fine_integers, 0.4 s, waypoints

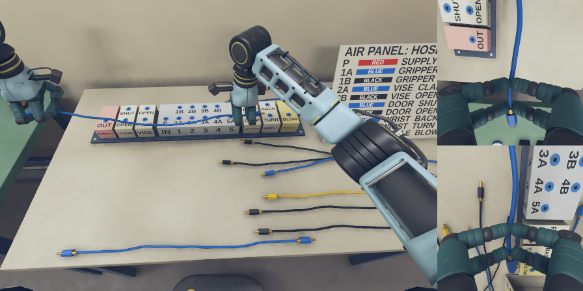R 559 -64 128, 1 0 -100, 100 9 1, 0, tips 19 -7 109, 19 7 109, -19 8 109, -19 -9 109. L 506 429 194, 0 1 -100, -99 -12 0, 0, tips 19 7 108, 19 -7 109, -19 -9 109, -19 9 110. Base. Head 0 54. Camera 127 2 596, 58 0 -81, 0 -100 0
55934,-6380,12774,21188,23143,79,0,1857,-713,10857,1857,729,10873,-1857,846,10923,-1857,-902,10939,50604,42903,19385,-23451,20845,69,0,1861,722,10838,1857,-730,10855,-1857,-872,10892,-1857,928,10953,0,0,0,6,9488

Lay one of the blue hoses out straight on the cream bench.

52924,-11126,7990,21224,23163,8,0,1857,539,9756,1857,-1076,9121,-1857,-1058,9069,-1857,1003,9086,47996,38978,10198,-23384,21011,15,0,1861,-429,9838,1857,974,9304,-1857,932,9241,-1857,-923,9203,6,-7,-2,1,9487
